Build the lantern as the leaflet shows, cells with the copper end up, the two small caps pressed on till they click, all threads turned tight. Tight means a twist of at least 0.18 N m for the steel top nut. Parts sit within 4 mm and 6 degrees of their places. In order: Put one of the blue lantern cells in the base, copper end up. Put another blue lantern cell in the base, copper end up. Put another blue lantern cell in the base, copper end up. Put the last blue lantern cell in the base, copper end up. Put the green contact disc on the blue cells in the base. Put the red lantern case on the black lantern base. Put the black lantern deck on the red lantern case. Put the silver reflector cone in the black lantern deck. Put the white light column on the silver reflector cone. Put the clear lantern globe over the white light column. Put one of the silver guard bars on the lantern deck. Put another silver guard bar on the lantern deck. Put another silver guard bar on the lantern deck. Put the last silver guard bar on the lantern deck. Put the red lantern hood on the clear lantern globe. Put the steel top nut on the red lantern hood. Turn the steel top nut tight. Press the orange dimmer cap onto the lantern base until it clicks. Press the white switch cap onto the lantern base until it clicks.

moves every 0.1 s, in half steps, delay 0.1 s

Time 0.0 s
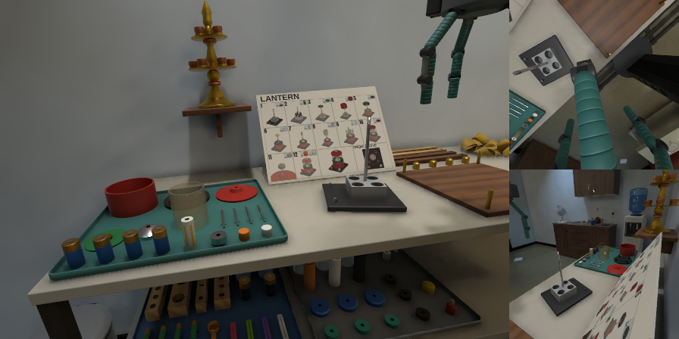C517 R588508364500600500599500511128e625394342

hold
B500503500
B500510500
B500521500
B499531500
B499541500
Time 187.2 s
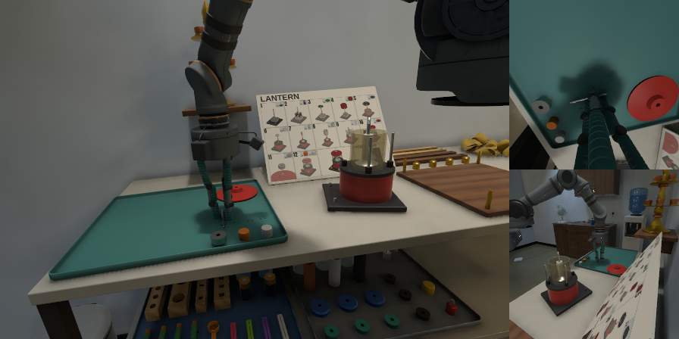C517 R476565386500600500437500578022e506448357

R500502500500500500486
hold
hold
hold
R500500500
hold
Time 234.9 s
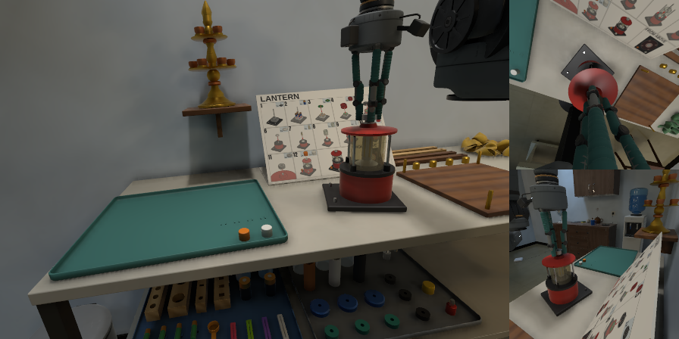C517 R563516399500600500545500589030e563415346

R497500500500612503500
R497500500501612502500
R497500500500610500500
R497500500501610502500
R497500500501610502500
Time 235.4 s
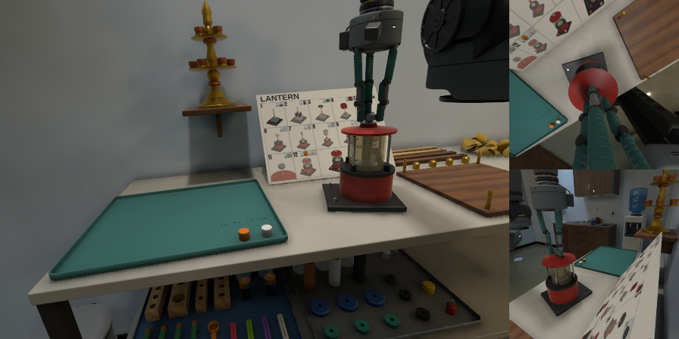C517 R563516399500600500600500498030e560415345

R497500500500612503500
R497500500500612503500
R497500500501610502500
R497500500500610500500
R497500500500610500500
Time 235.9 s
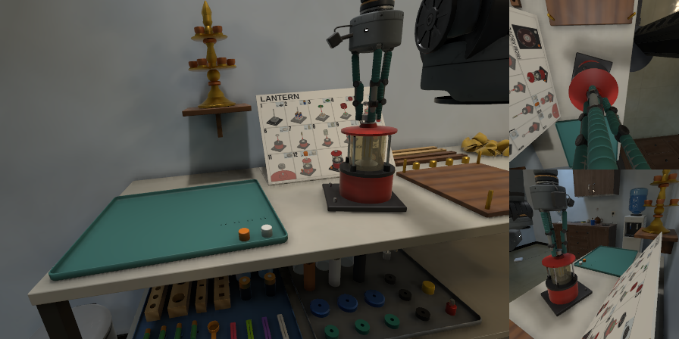C517 R563516399500600500550500413030e558416345

R497500500501610502500
R497500500501612502500
R497500500500612503500
R497500500500610503500
R497500500498610501500
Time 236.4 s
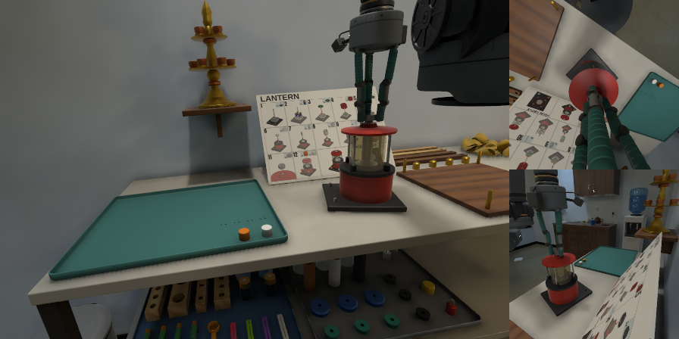C517 R563516399500600500461500408030e556418344

R497500500500610500500
R497500500500610500500
R497500500500610500500
R497500500501612502500
R497500500501604502500
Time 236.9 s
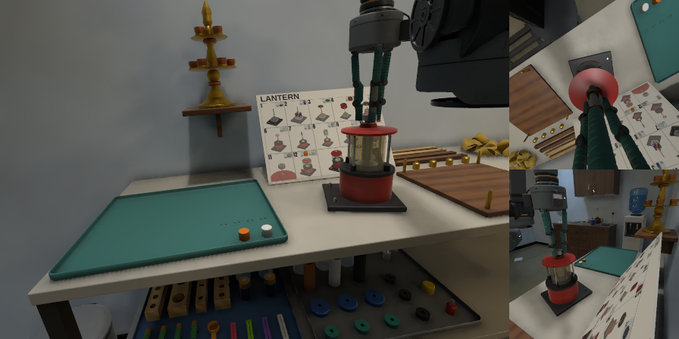C517 R563516399500600500401500486030e555419344

R497500500498564501500
R497500500498524501500
hold
hold
R497500500501500502510
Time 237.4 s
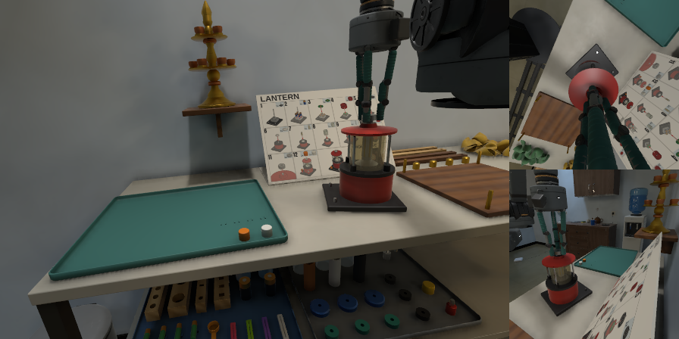C517 R563516399500600500401500515030e555419344

hold
hold
hold
R501500502500492500500
R501500502500454500500
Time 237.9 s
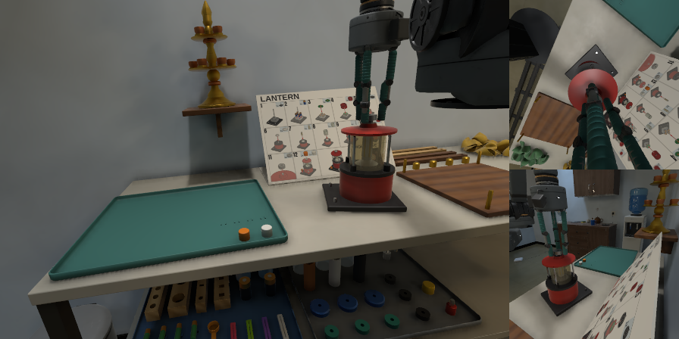C517 R563516399500600501401500513040e555419344

R500500500499414498500
R500500500499394498500
R500500500500390500500
R500498500501390502500
R500500500500390500500
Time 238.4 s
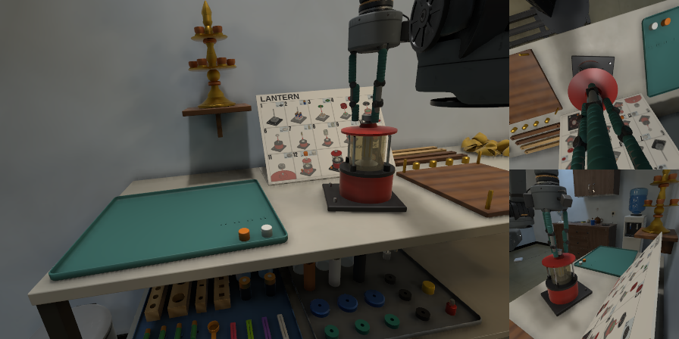C517 R563516399500600500430500428040e556418344

R500500500500390500500
R500500500500392500500
R500500500500392500500
R502500499500390500500
R500500500500390500500
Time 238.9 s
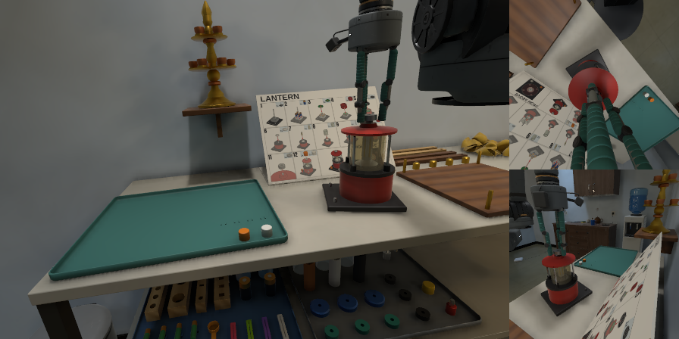C517 R563516399500600500525500403040e557417345

R500500500501390502500
R500500500500392500500
R501500502500392500500
R500500500500390500500
R500500500500390500500e503500500
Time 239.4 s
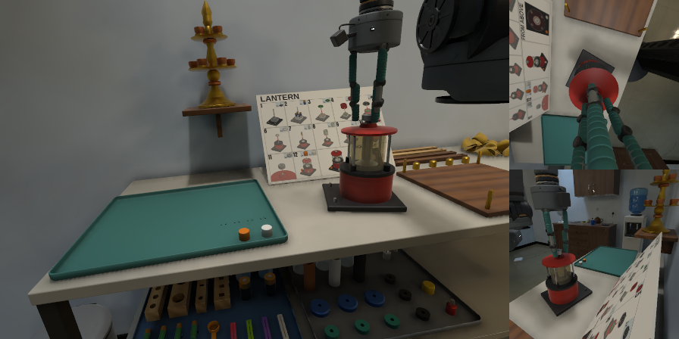C517 R563516399500600500596500472040e559416345

R502500499500390500500
R499500498500390500500
R500500500500392500500
R501500502500392500500
R500502500500390500500
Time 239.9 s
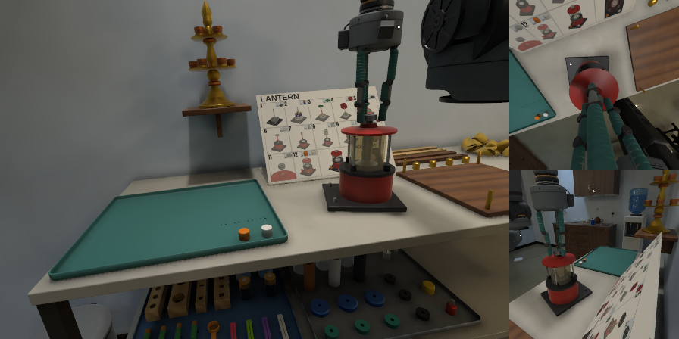C517 R563516399500600500574500567040e561415345

R500502500500390500500
R500500500500390500500
R502500499500392500500
R502500499500392500500
R500500500500390500500
